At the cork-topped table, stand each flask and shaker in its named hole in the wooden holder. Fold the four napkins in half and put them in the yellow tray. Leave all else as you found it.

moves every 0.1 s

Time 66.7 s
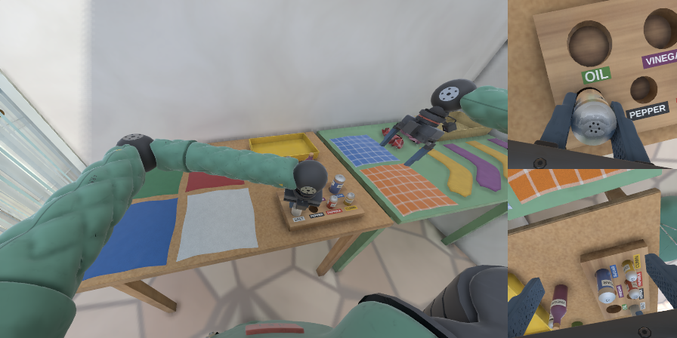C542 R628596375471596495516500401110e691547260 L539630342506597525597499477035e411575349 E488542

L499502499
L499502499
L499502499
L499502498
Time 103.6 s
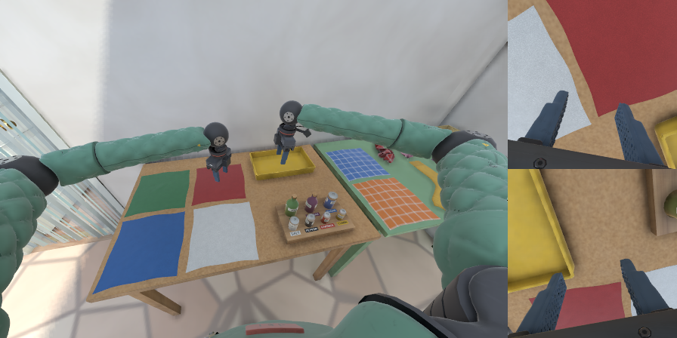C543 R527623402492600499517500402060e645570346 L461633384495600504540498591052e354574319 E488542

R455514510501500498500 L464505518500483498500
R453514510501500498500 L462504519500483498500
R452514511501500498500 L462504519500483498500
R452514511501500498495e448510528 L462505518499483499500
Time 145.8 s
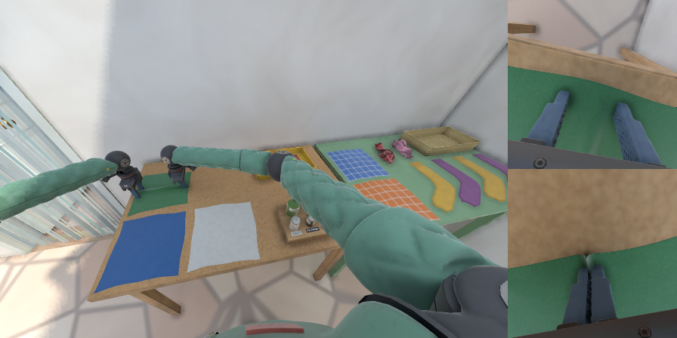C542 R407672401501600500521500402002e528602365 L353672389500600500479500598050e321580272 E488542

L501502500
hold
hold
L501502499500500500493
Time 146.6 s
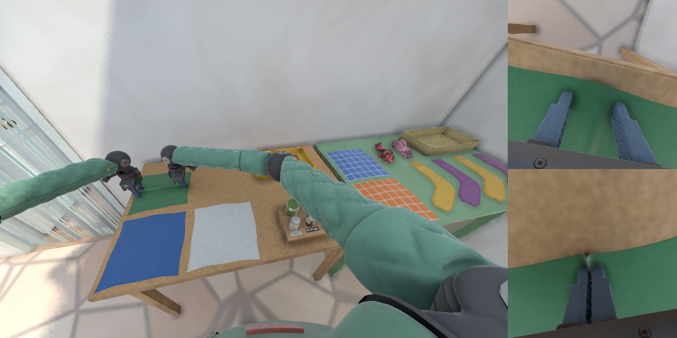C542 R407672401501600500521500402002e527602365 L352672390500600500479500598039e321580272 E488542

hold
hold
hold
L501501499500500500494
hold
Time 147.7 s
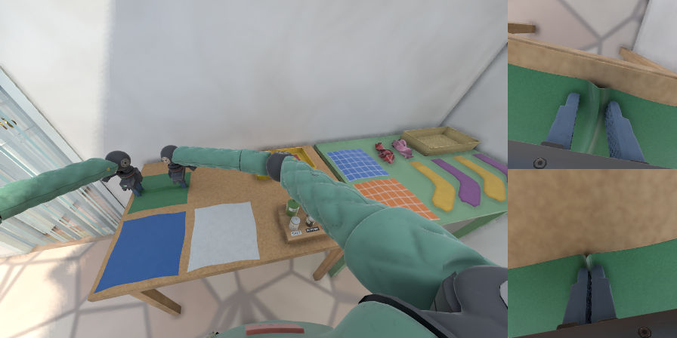C542 R407672401501600500521500402002e527602365 L352672390500600500479500598029e321580272 E488542

L501502498500501500494
hold
L501501499500500500500
hold
L501501499500500500495
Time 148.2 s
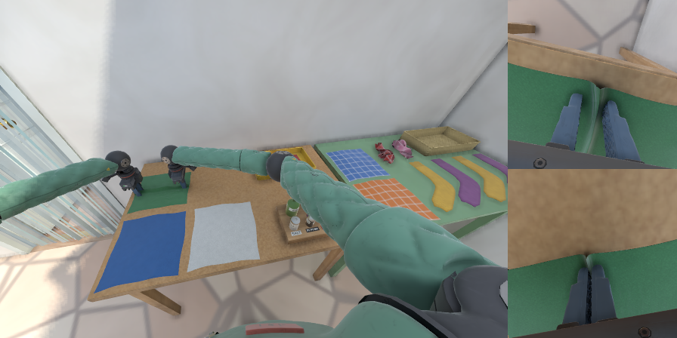C542 R407672401501600500521500402002e527602365 L352672390500600500480500598024e321580272 E488542

hold
hold
L501502498
L501502498500500500494
L501501499
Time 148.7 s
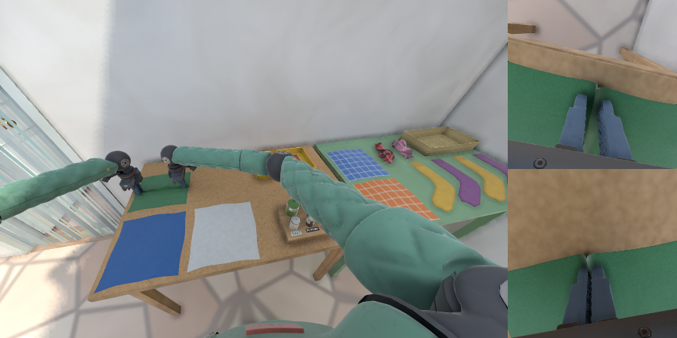C542 R407672401501600500521500402002e527602365 L352672390500600500480500598014e321580272 E488542

L501501499
hold
L501502499500500500496
hold
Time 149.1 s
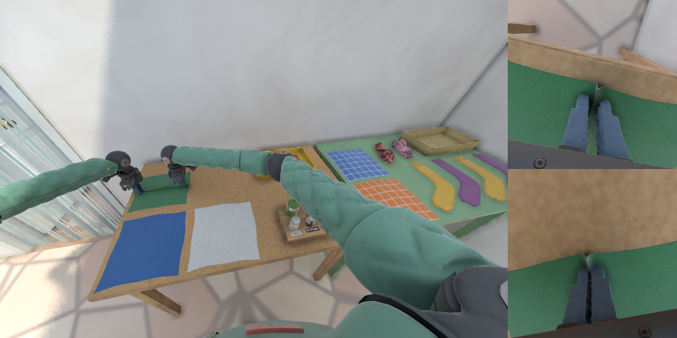C542 R407672401501600500521500402002e527602365 L352672390500600500479500598010e321580272 E488542

L501501499
hold
L501501498500500500497
L501501498500500500497
L501502498
hold
L501501498
hold
hold
L501502498
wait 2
L501501498
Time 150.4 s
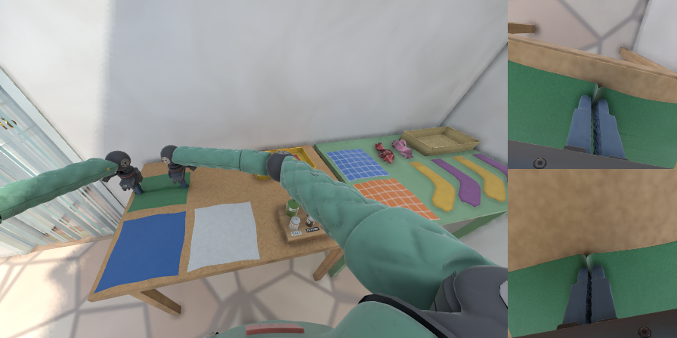C542 R407672401501600500521500402002e527602365 L352672390500600500479500598005e321580272 E488542

hold
L501502498
hold
hold
L501501498
hold
L501502498
hold
hold
L501501498
hold
L501502498
hold
hold
L501501498
hold
L501502498
hold
hold
L501501498
hold
L501502498
hold
hold
L501501498
hold
L501502498
hold
hold
L501501498
hold
hold
L501502498
hold
hold
L501501498
hold
L501502498
hold
hold
L501501498
hold
L501502498
hold
hold
L501501498
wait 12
L501498499
hold
L501498499500500500495
hold
hold
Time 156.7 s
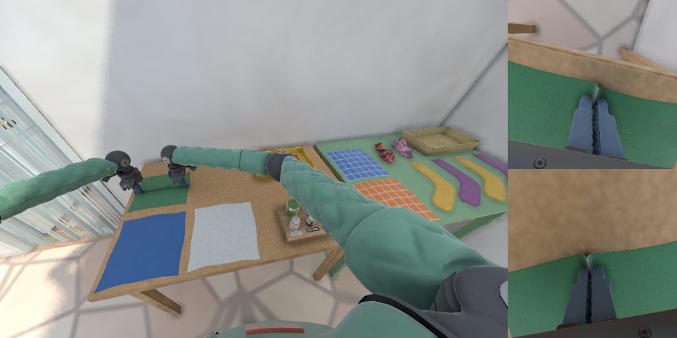C542 R407672401501600500521500402002e528602365 L353672390500600500479500598003e321580272 E488542

hold
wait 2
L501498499500500500510
L501498499500500500508
hold
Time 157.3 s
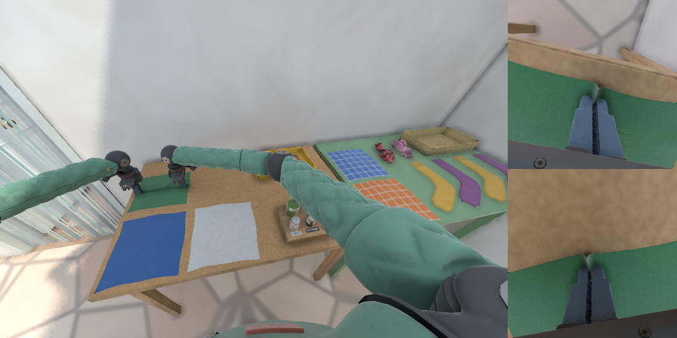C542 R407672401501600500521500402002e528602365 L353672390500600500479500598012e321580272 E488542

hold
L501499500500500500490
hold
hold
hold
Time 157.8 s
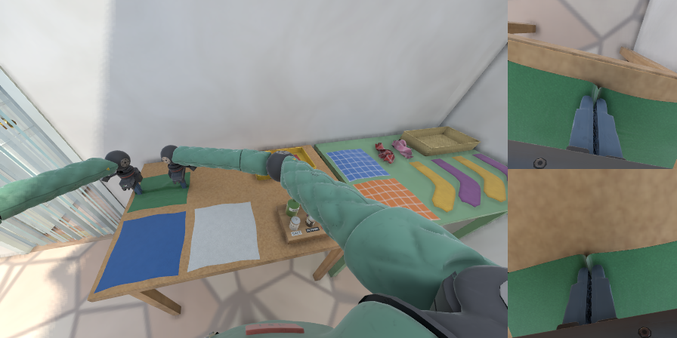C542 R407672401501600500521500402002e528602365 L353672390500600500479500598002e321580272 E488542

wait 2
R501498499 L501497499
R502494499 L501494499
R502487499 L501488498
R501480499 L502481498
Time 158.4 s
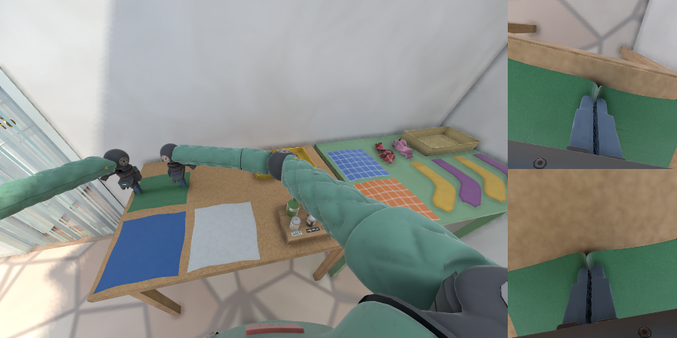C543 R407669401501600500521500402002e529601365 L353669389500600500479500598002e321579271 E488542

R501473499 L502473498
R501468498 L501467499
R501463499 L501462500
R501460499e495482504 L501460499
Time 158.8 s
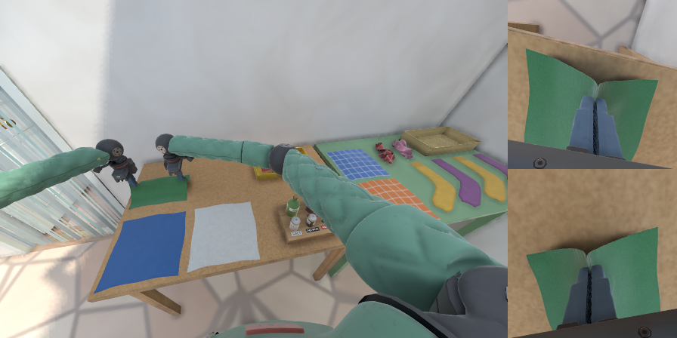C542 R407655401501600500521500402002e530596367 L353655389500600500479500598002e319575269 E488542

R502453499e494480505 L501454499
R502449500e494478505 L502450499
R506450501e498478505 L506449502
R513456504e504481505 L513456504501500500500
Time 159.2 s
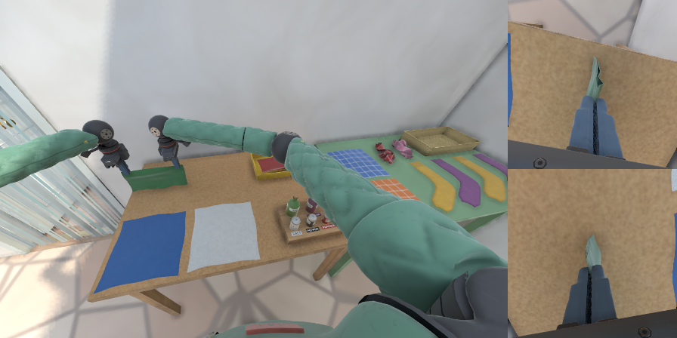C542 R409635401501600500521500402002e532586371 L355635390500600500480500598002e318568268 E488542

R525470509502500501500e515489506 L525470509502500501500
R536484514504500501500e527495506 L536483514503500501500
R544493519504501501500e534499505 L545492518504500501500
R548497521504501501500e537500504 L549497520505500501500
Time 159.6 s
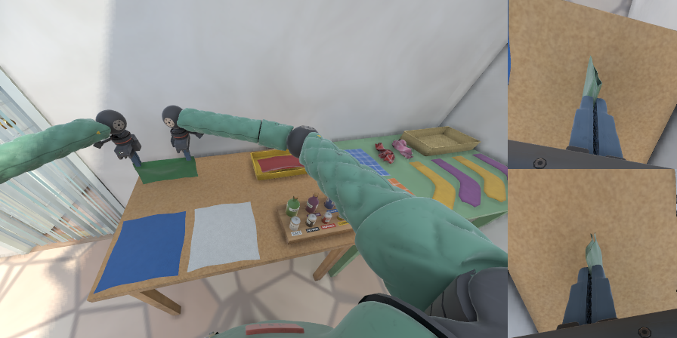C542 R424628408499600506520506402002e546582374 L370628397499600505479495598002e321566275 E488542

R550499520504500501500 L550499520505500501500
R550498519505499501500 L550498520505500501500
R550498519505500501500 L549498520505500501500e522505535
R550498520504500500500 L550498520505500501500
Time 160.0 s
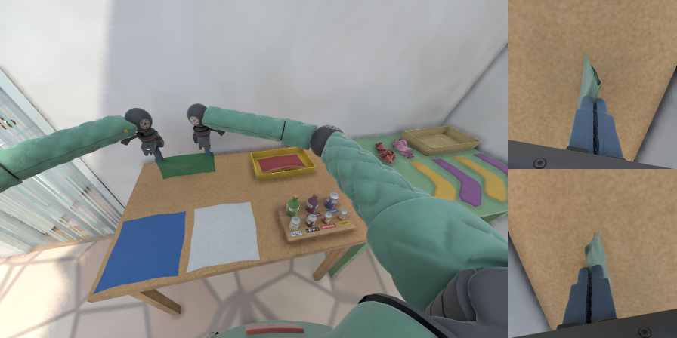C543 R446628417497599513521513403002e567582375 L391628406497599512480487597002e328568288 E488542

R549498520504500501500 L549498520505500501500
R548498520505500501500e538500495 L548498520505500501500
R550499520505500501500e538498494 L550498520505500501500
R550498520505500501500e536499493 L550498520505500501500
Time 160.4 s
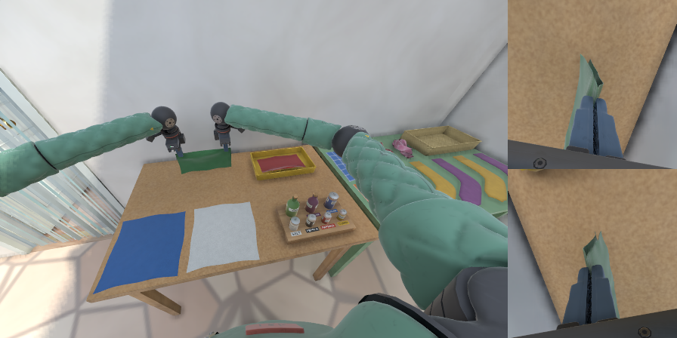C543 R464628425496598518521519404002e585581372 L410628414496598518480481596002e337569301 E488542

R550498520505500501500e537500491 L550498519505500501500
R551499520504500501500 L550498520505500501500
R550498520504500501500 L549497520505500501500
R549498520505500501500 L549498520505500501500
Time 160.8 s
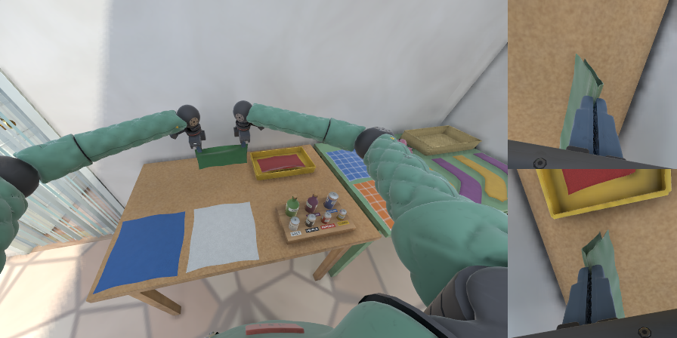C543 R487628436494596526520526406002e603580367 L433628424494597525480474594002e349571315 E488542

R548498519505501501500 L548498519505500501500
R549498520505501501500e529498488 L549498520505500500500
R549498520505500501500e527497488 L550497520505500500500
R550497521505500501500e526499487 L550498520505500501500
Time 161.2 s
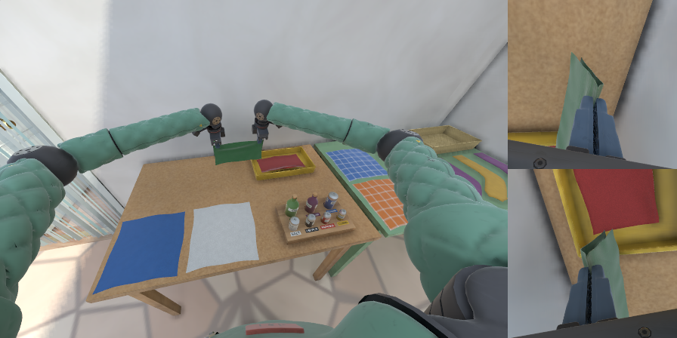C543 R506628444493595532519532407002e619578361 L452628433493595531480468593002e364572327 E488542

R549498520505500501500e524501487 L549498520505500501500
R548498519505500501500e523499487 L548498519505500501500
R547498519505500500500e520502487 L547498519505500501500
R546497519505500500500e518500488 L546497519506500501500
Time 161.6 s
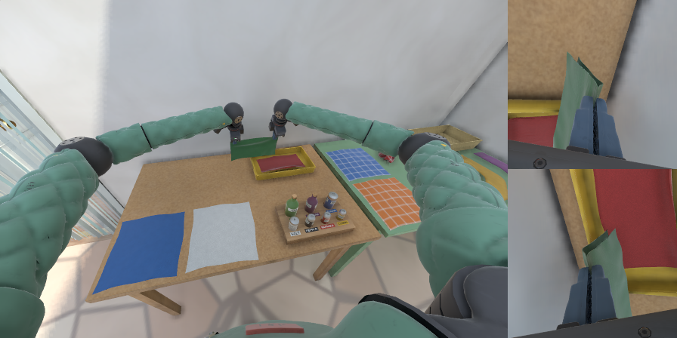C543 R530628454492592539519540410002e631577353 L475628443491592538481461590002e382572337 E488542

R548497520505500501500 L548497519506500501500
R549496520505500501500 L548498519505500501500
R549498520505500501500 L549498520505500501500
R547498519505500501500 L547498519505500501500
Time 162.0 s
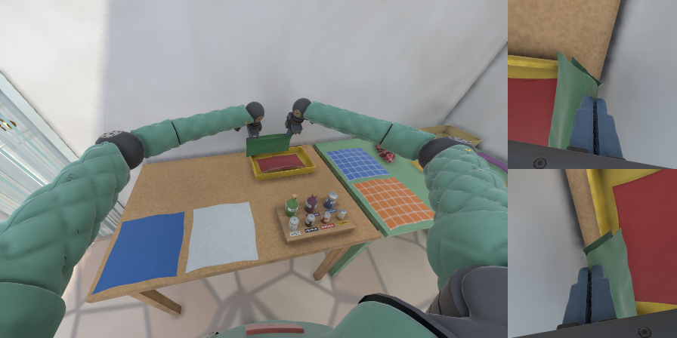C543 R551628464490589545518546413002e641576346 L496628452490589545481454587002e402571345 E488542

R541498516505500501500 L541498516505501500500
R534500513 L533501513504501500500
R521508508502500500500 L520508509503500500500
R511515505e496505502 L511515504
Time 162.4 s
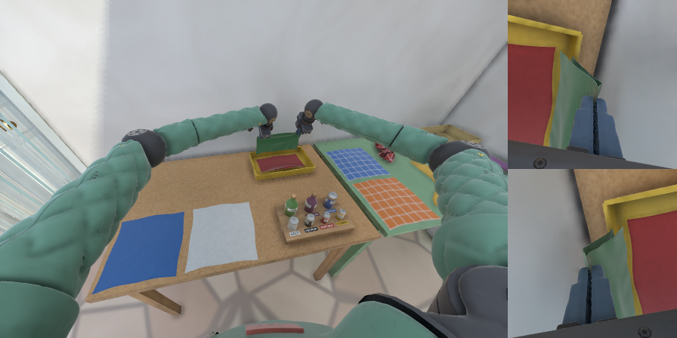C543 R563630469489587548518550415002e646576341 L508629458489587548482450585002e417572348 E488542

R504518502e493508504 L504518501501500500500
R500515500501500500500e492509505 L500516499
R500512498e492510505 L499512498
R500507498 L500507498
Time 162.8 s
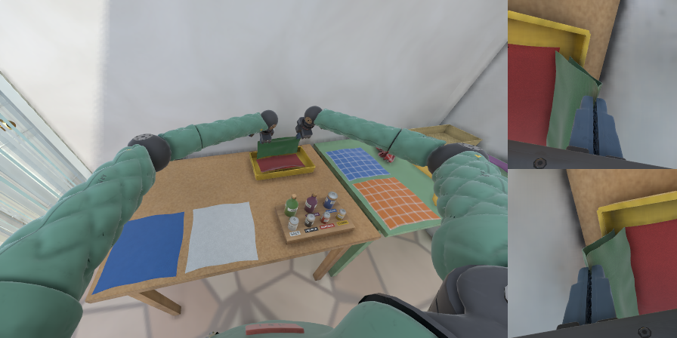C543 R565638470489586549518550416002e647578341 L510638458489587549482450585002e419576348 E488542

hold
hold
hold
R499498499
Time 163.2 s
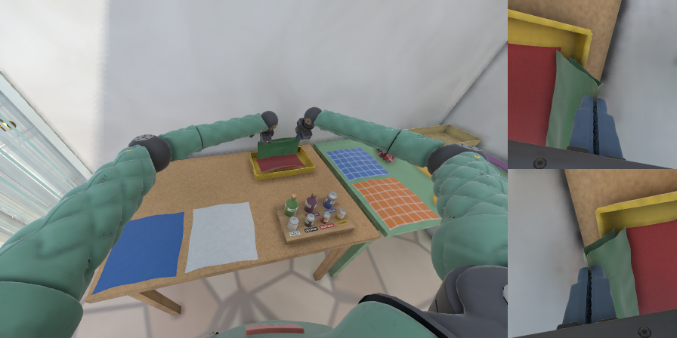C543 R564638470489586549518550416002e646579341 L510638458489586549482450585002e420576348 E488542

hold
hold
R499498498 L498498498
R498497498 L497498498
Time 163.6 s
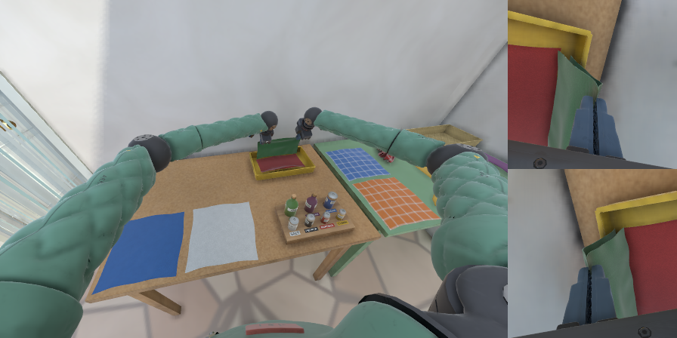C543 R564638470489586549518550416002e646579341 L510638458489587549482450585002e419576348 E488542

R497497498
hold
hold
R500498499
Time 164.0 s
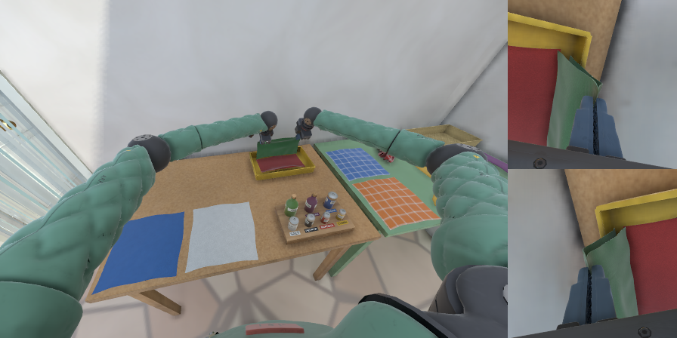C543 R564638470489586549518550416002e646579341 L509638458489587549482450585002e419576348 E488542

hold
hold
hold
hold
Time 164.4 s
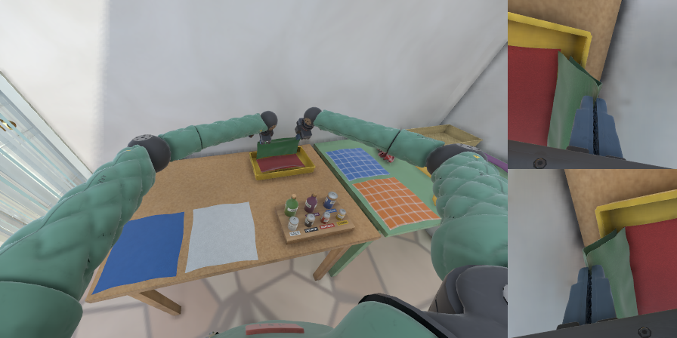C543 R564638470489586549518550416002e646579341 L509638458489587549482450585002e419576348 E488542

hold
hold
hold
hold
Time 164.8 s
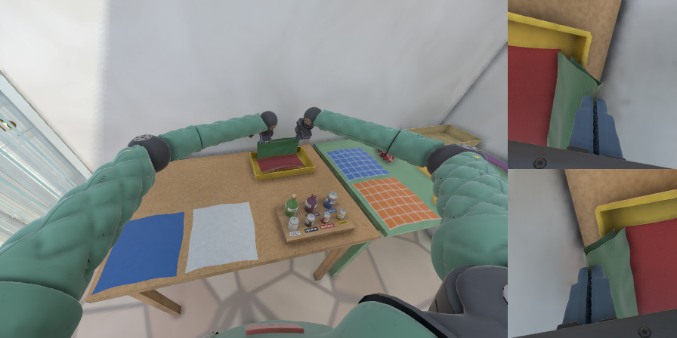C543 R564638470489586549518550416002e646579341 L509638458489587549482450585002e419576348 E488542

hold
hold
R499500498 L499500498
R499502497 L499502497
R500504496 L500505495
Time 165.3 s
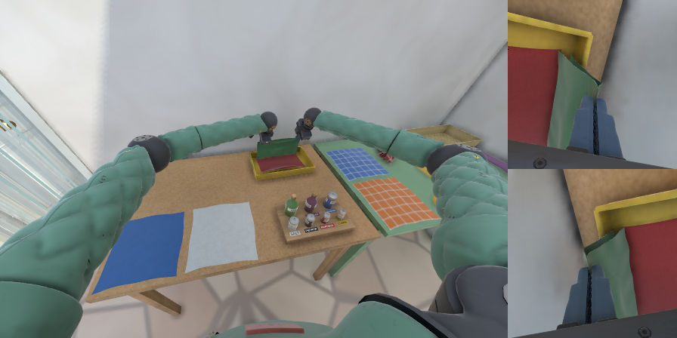C543 R564639470489586549518550416002e646579341 L509639458489587549482450585002e419577348 E488542

R501506494 L500507493
R501508491501500500500 L501508491502500500500
R501508488502500500500 L501508488503500500500
R501508487502500500500 L501508487502500501500
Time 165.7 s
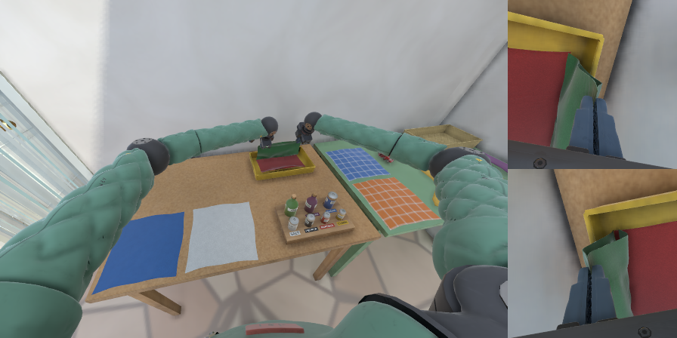C543 R565643466489586550518552416002e648580338 L510643454489585551482448583002e417579347 E488542

R501507487502500500500 L501507488502500501500
R502508488502500500500 L501508488
R502509487502500501500 L502509487502500500500
R502509487502500501500 L502509487502500500500
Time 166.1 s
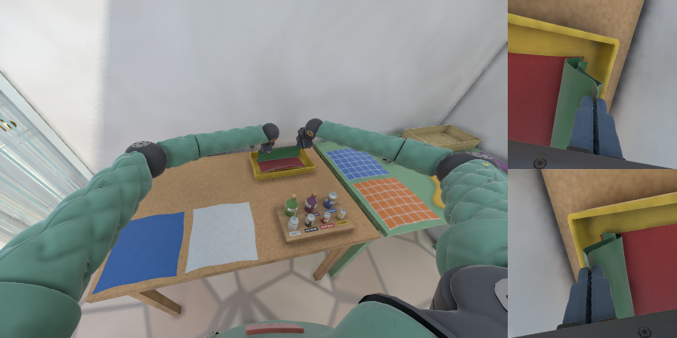C543 R566647462489584552518554417002e652582335 L511647450489584553483446582002e415581346 E488542

R502508487502500500500 L502509486502500501500
R502508487502500500500 L501509487
R501509487502500500500 L502509487502500500500
R501509488502500500500 L501508488
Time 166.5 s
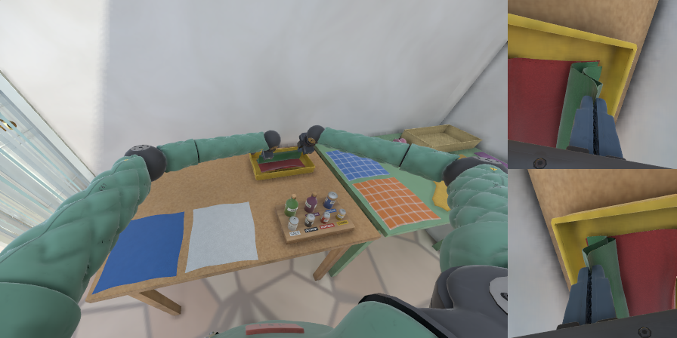C543 R567652456488583555517556419002e655583331 L512652445488582555483443581002e414584345 E488542

R501509488502500500500 L501509488502500500500
R502508488 L501509488
R502509489502500501500 L501510488502500501500
R501510488 L502510488
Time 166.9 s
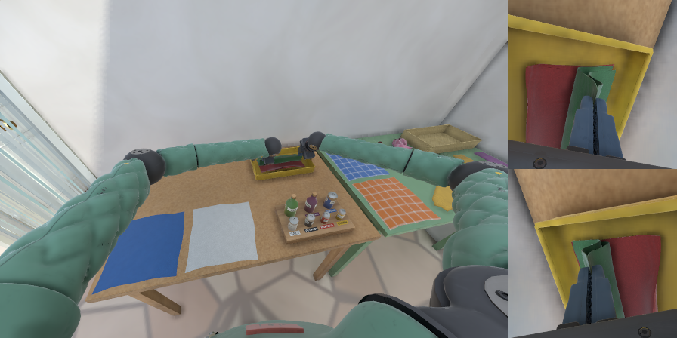C543 R568657452488581557517558421002e658585328 L513657440488581557483441579002e412587345 E488542

R502510488502500500500 L502510488502500500500
R502509489502500500500e500502499 L501510489502500500500
R501509489502500500500e499505499 L501510489502500501500
R501509489502500500500e500507497 L502510488
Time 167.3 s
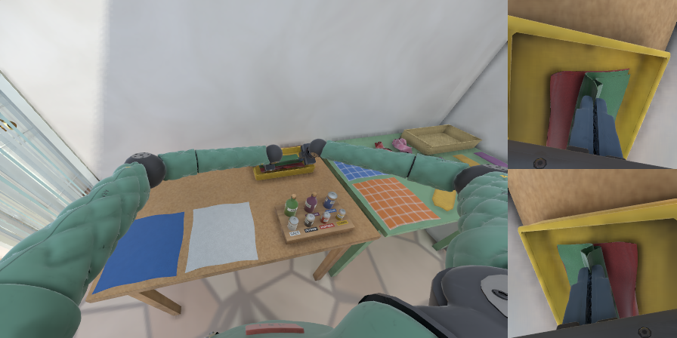C543 R569662447487579559517561422002e660585325 L514662436487579559484439578002e412590344 E488542

R502511488e499508498 L502510488502500500500
R502508490502500500500e499505499 L501508490502500500500
R500506491e498506500 L501506492
R500503494501500500500 L500504494501500500500
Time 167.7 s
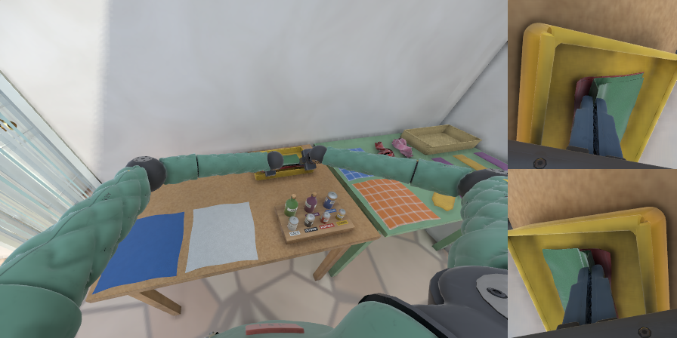C543 R569666443487578561516562424002e661587323 L515666432487578561484438576002e412593343 E488542

R500502496 L500502495
L500500497
hold
hold
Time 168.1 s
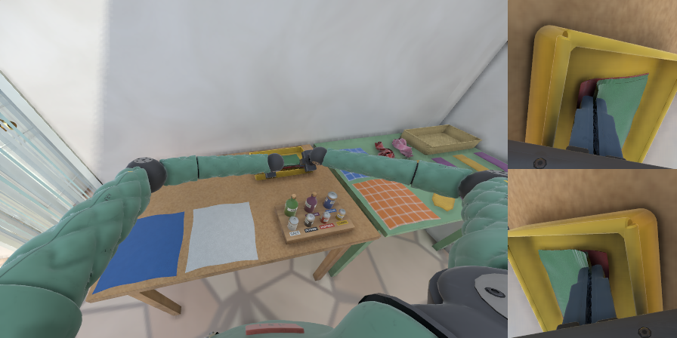C543 R570667443487578561516563424002e661587322 L515668431487578561484437576002e412594343 E488542

L499498499
R499498498500500500512 L499498499500500500512
hold
hold
hold
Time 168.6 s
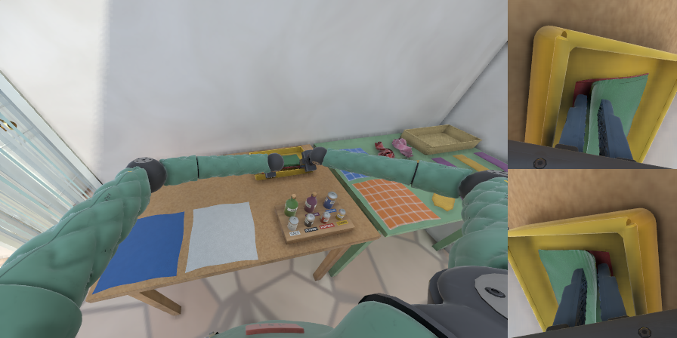C543 R570667443487578561516562424014e662587322 L515668431487578561484437576014e412593343 E488542

hold
hold
R500496498 L500496497
R500494496 L500494496
R500491493501500500500 L500491494
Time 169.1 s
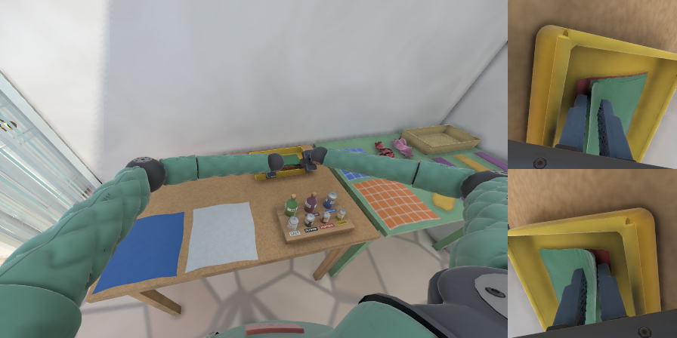C543 R570666442487578561516563424014e662586321 L515666430487578561484437576014e411593343 E488542

R501488491 L501489491
R502485489 L502486488
R502483487 L502483487
R502482486 L501482486
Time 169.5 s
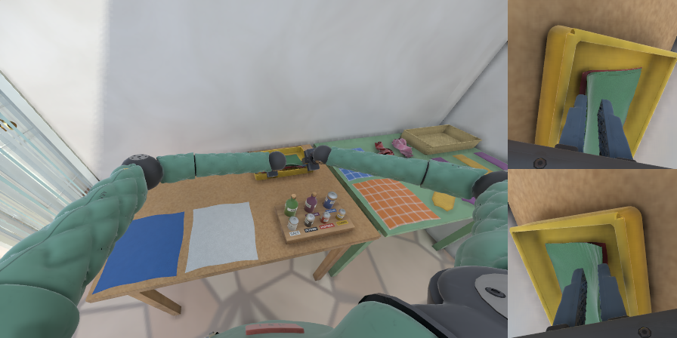C543 R571660437487578562516563424014e665584318 L516660425487578562484437576014e409591343 E488542

R502482487 L501483486
R501485489 L502485488
R501487490 L502487490
R501491493 L501491493
